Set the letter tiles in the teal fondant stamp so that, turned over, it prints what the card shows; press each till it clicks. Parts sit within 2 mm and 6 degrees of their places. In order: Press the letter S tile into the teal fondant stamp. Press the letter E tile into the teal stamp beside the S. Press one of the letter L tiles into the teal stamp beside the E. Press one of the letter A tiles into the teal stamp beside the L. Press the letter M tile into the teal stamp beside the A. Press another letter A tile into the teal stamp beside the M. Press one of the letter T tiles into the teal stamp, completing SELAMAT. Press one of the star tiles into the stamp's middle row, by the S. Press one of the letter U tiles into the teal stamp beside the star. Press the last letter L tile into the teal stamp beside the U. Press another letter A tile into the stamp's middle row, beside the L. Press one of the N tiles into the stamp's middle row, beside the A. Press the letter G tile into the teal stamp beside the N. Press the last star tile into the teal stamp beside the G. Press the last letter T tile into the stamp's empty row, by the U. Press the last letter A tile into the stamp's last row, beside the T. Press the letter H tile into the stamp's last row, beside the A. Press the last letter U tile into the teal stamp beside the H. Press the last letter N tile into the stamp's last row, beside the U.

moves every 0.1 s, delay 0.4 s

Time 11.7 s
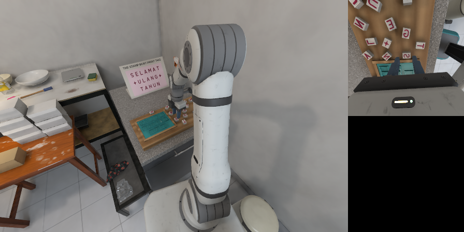C546 R500637388500600499554500416034e514520316 E483546

hold
R500507500
R500514499500499500500
R500515500
R500511500
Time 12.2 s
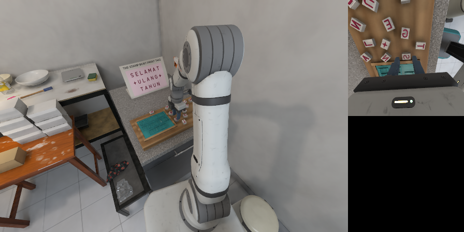C546 R500639388500600500553500415034e514520317 E483546

R500507500
R500503500
hold
R500500500500500500466
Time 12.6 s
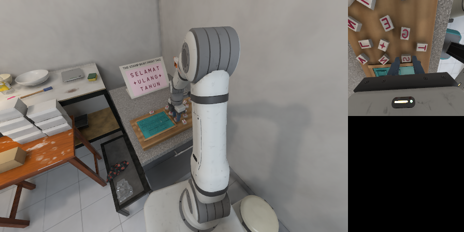C546 R500643388500600499554500416034e513522320 E483546

R500500500
hold
hold
hold
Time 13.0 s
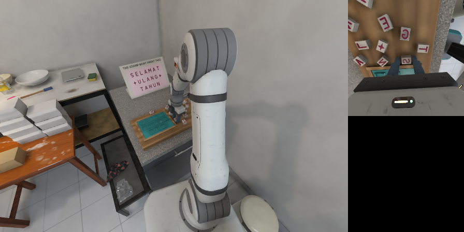C546 R500645388500600500554500416034e513522321 E483546

hold
R500498500
R500489499
R499479500
